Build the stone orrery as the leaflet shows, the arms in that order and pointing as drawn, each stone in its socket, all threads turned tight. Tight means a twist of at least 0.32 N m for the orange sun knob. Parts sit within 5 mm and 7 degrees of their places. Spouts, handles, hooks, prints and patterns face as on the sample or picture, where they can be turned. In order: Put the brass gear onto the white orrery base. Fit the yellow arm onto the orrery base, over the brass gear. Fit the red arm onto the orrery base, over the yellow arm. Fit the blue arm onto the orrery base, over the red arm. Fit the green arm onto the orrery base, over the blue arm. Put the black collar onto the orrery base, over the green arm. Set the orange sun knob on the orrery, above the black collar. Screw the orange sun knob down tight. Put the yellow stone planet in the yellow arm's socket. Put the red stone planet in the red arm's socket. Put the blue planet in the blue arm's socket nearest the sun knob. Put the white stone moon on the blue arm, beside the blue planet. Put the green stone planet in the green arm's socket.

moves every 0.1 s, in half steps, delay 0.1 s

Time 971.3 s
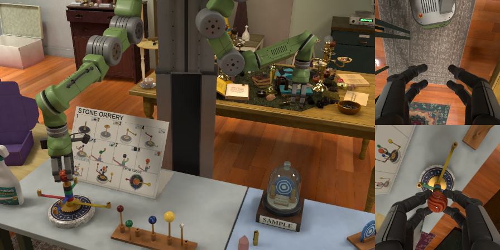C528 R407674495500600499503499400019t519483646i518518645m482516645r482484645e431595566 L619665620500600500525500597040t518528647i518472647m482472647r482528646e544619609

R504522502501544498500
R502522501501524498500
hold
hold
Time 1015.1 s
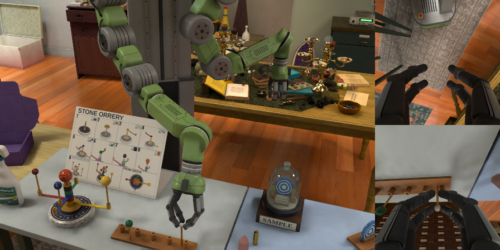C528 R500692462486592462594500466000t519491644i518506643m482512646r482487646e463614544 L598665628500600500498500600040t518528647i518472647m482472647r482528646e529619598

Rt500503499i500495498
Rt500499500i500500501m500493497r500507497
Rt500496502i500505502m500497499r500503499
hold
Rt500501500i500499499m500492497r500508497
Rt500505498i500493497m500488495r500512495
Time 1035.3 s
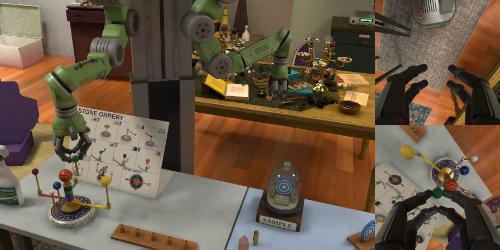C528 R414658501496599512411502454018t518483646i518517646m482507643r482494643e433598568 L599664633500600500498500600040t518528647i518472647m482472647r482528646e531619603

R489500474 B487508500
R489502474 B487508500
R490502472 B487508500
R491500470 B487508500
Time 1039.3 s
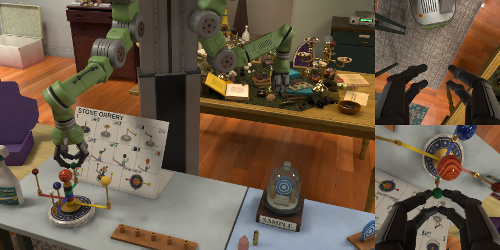C528 R409672511498598519401501483018t518483646i518517646m482507643r482494643e434601572 L605665649500600500498500600040t518528647i518472647m482472647r482528646e536619619

hold
hold
hold
Rt500507497i500490496m500498499r500502499
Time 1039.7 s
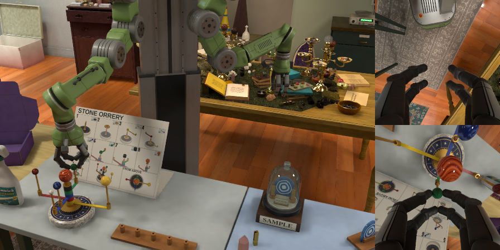C528 R409672511498598518401501483018t518483646i518517646m482507643r482494643e434601573 L605665649500600500498500600040t518528647i518472647m482472647r482528646e536619619

Rt500502499i500497499m500499500r500501500
Rt500499500i500501500m500501500r500499500
Rt500499500i500501500m500502500
Rt500498500i500502500m500502500r500498500
Rt500498500i500502500m500503500r500497500
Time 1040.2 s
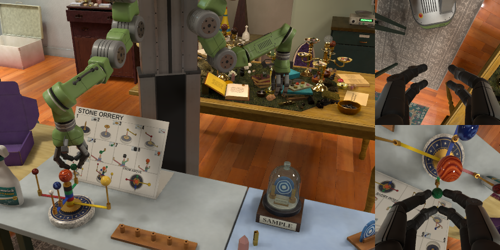C528 R409672511498598518401501483022t518481646i518519646m482509643r482492643e434601573 L605665649500600500498500600040t518528647i518472647m482472647r482528646e536619619

Rt500494500i500506500m500508501r500491501
Rt500494500i500506500m500513502r500486502
Rm500513503r500486503
Rr500490502
R499500502t500499500m500505502r500494502
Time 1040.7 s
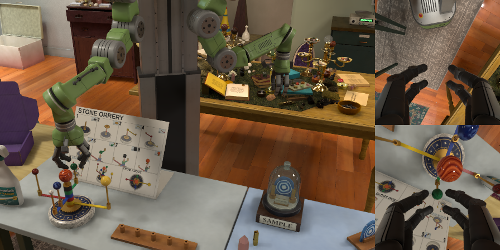C528 R409673511498598518401501483034t518475646i518525647m482521645r482479645e434601573 L605665649500600500498500600040t518528647i518472647m482472647r482528646e536619619

R499486502m500503501
R502472501
R504458500r500499500
R512448499e504480502
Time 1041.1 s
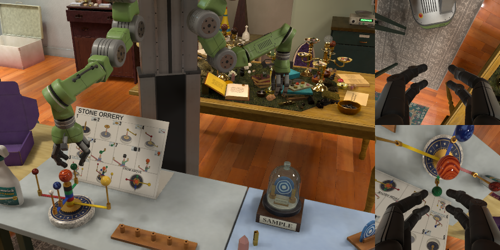C528 R410668511498598518401501483035t518474647i518525647m482525647r482475647e434598573 L605665649500600500498500600040t518528647i518472647m482472647r482528646e536619619

R527436491e508482497
R544428484e511480492
R551426484e513478489
R551430484e513478484
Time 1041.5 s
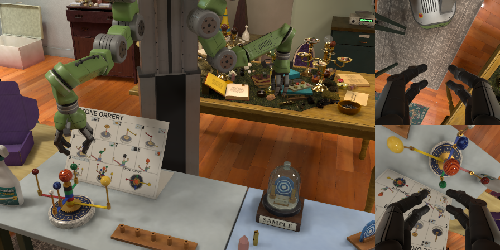C528 R417653509497598518402500483035t518474647i518525647m482525647r482475647e436595572 L605665649500600500498500600040t518528647i518472647m482472647r482528646e536619619

R547446484e511478483
R536466487e509478487
R521486495
hold
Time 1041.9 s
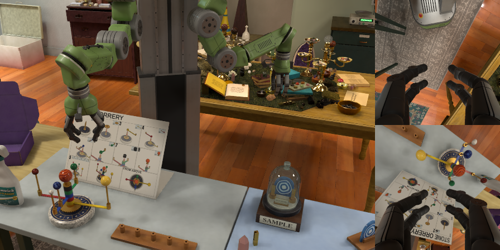C528 R426643506497598518402500483035t518474647i518525647m482525647r482475647e438591570 L605665649500600500498500600040t518528647i518472647m482472647r482528646e536619619

R500502500500500500500
hold
R499502502
hold
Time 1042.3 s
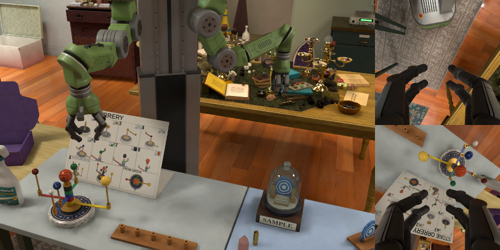C528 R426643505497598518401500483035t518474647i518525647m482525647r482475647e438591570 L605665649500600500498500600040t518528647i518472647m482472647r482528646e536619619

hold
hold
hold
hold
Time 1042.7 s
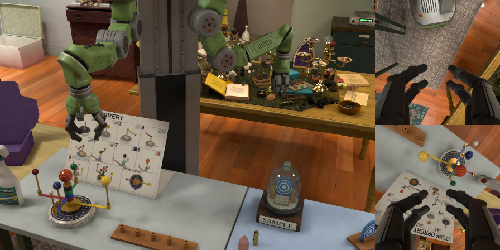C528 R426643505497598518401500483035t518474647i518525647m482525647r482475647e438591570 L605665649500600500498500600040t518528647i518472647m482472647r482528646e536619619

hold
hold
hold
hold
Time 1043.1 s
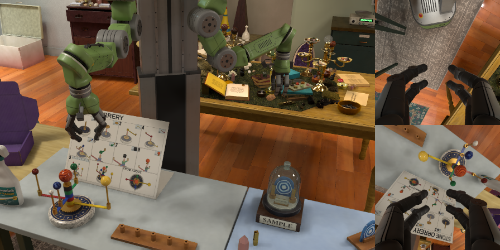C528 R426643505497598518401500483035t518474647i518525647m482525647r482475647e438591570 L605665649500600500498500600040t518528647i518472647m482472647r482528646e536619619

done
